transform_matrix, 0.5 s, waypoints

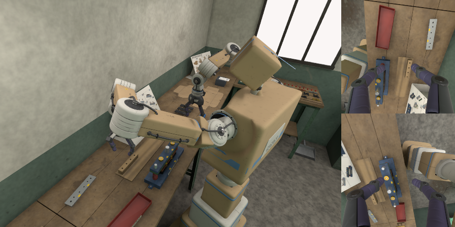R 304 -3 315, 0 0 -100, -100 -8 0, 62, tips 0 -39 146, 0 39 146. L 343 447 304, 0 0 -100, 89 46 0, 58, tips 0 37 146, 0 -37 147. Base. Camera -232 777 938, 56 -62 -55, -70 -71 7
right matrix: 0.076 -0.997 0.002 0.304 -0.997 -0.076 0.002 -0.003 -0.002 -0.002 -1.000 0.315; gripper: 0.062; thumb: 0.000 -0.039 0.146; index: 0.000 0.039 0.146
left matrix: -0.461 0.887 -0.003 0.343 0.888 0.461 -0.001 0.447 0.000 -0.003 -1.000 0.304; gripper: 0.058; thumb: 0.000 0.037 0.146; index: 0.000 -0.037 0.147
base: 0.000 0.000 0.000

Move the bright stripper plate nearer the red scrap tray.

right matrix: 0.075 -0.997 0.002 0.304 -0.997 -0.075 0.002 -0.003 -0.001 -0.002 -1.000 0.199; index: 0.000 0.039 0.147
left matrix: -0.461 0.887 -0.003 0.343 0.887 0.461 -0.001 0.447 0.001 -0.003 -1.000 0.187; thumb: 0.000 0.037 0.147
